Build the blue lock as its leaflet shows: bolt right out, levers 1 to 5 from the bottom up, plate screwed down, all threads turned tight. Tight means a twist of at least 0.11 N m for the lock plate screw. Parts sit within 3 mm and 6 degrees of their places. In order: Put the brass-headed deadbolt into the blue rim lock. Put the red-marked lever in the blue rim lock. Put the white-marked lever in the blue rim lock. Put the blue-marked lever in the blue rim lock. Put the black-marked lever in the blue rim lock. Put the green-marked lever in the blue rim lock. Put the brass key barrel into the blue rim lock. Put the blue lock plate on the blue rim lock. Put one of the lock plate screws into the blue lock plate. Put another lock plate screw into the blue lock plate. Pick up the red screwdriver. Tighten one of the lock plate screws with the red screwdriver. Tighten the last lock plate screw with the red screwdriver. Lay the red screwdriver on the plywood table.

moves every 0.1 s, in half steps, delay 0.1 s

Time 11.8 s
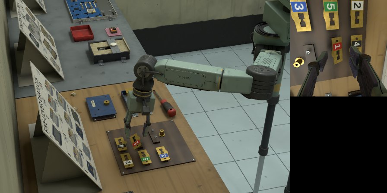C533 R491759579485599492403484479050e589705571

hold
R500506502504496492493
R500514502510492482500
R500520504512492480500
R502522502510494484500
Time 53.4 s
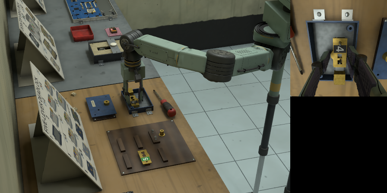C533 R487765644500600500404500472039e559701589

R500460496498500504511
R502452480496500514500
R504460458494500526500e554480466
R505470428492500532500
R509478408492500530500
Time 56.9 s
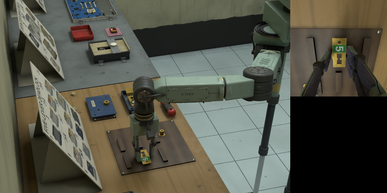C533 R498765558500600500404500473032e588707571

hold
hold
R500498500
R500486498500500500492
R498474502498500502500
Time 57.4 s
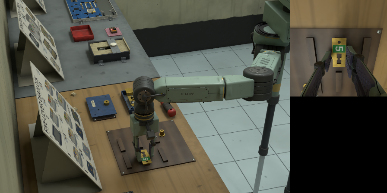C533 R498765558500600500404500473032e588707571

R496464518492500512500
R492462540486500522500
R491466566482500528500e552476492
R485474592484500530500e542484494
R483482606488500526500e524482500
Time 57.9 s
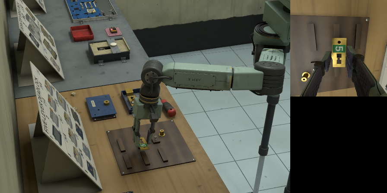C533 R496757569483598489405481474032e595701570

R485488606494500520500
R485492610500502514500
R485494610502502510500
R485498608506500506500
R485500610508500502500
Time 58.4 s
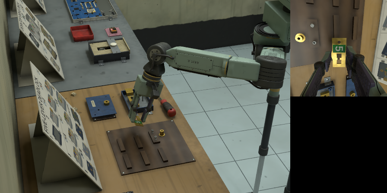C533 R492754597469594485409466475032e596696572

R485502608508502496500
R487504610510502490500
R487506608510502484500
R489508608510500478500
R489514598510500474500
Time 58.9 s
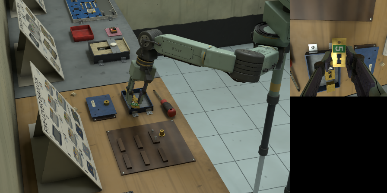C533 R488755626476597493407475474032e579694578

R491518590510500472500
R495522562508500474500
R498522536506500478500
R500514514504500486500
hold
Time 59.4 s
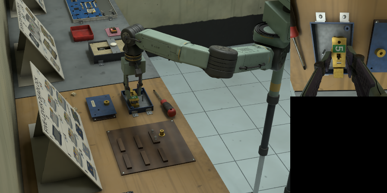C533 R487760643499600500404499472032e561697590

hold
R500500498
hold
R498504500
R498506500
R500510500
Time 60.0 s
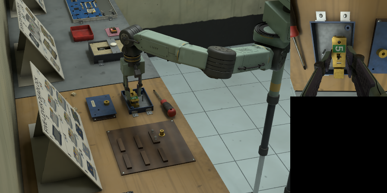C533 R487761644500600500404500472032e559698590

R500512500
R500514500
R500516500
R500512500
R500506500500500500510
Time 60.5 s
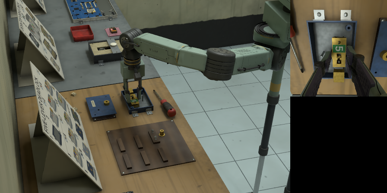C533 R487764644500600500404500472032e559699590

R500502500500500500504
hold
hold
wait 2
R500484500
R500468500498502502489
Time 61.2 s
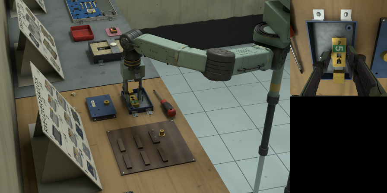C533 R487765644500600500404500472036e559700590

R502462494498512508500
R506468486496526516500
R512474470492538524500e550492464
R520474454488548528500
R529480438484554526500
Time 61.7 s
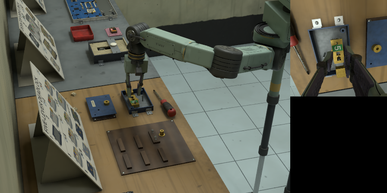C533 R488757640489599497401488489025e566696586

R533484428480554522500
R537490420478558514500
R539494420476558506500
R539498420476558498500
R539500418474558492500
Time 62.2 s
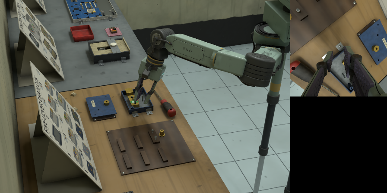C533 R497753621469595491413475542025e589696574

R539502418476558486500
R541506418480560482500
R539508422484560478500
R537512426488556476500
R530516442492548478500
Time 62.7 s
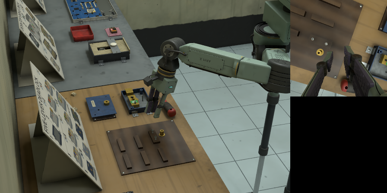C533 R508754600475596488447496584025e605699569

R524518456496542480500
R514518476498532486500
R508518488500522490500
R502512496500512494500
hold
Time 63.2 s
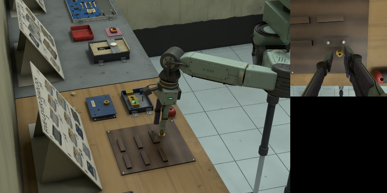C533 R513758590486599492479505598025e607702568

R500500500
hold
R500502500500500498496
R500508502506500490500
R500516502512500482500
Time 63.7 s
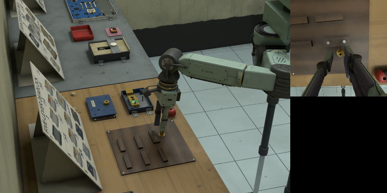C533 R513759590489599492480505598022e607702568

R500522502512502482500
R502524502508500488500
R502516502504500494500
R500506500
hold
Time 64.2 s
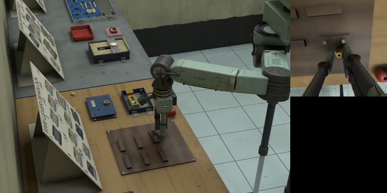C533 R514764590500600500481500598021e601705568

R500500500498500500487
hold
R500500500500500500500
hold
hold
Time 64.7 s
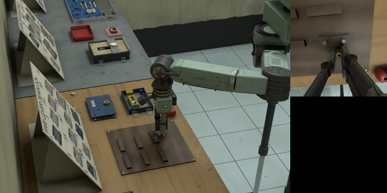C533 R514764590500600500481500598011e601705568

hold
R500496500500500500496
R500478500
R498460502500498502500
R496456510496494510500
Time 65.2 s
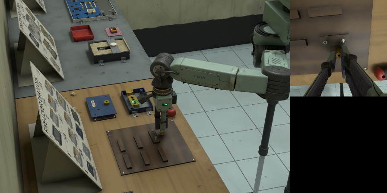C533 R513761590500600500481500598011e601704568

R492460522490490520500e520482502
R484468540488486526500
R478476556490484528500
R475482572494482528500
R473484586498480526500
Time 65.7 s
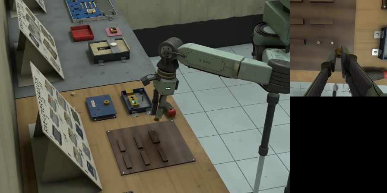C533 R510752600481598490469504595011e604699569

R471490596504480520500
R469496598510480512500
R469500596514480504500
R469502598516478496500
R471506594516480486500
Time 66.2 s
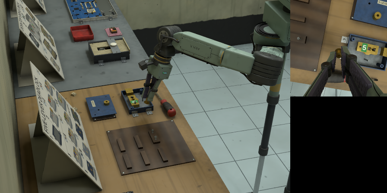C533 R502750625471595491452493587011e592694573

R475512586514480478500
R481516574512482472500
R486518558508484472500
R492520536506488476500
R496520518504492482500
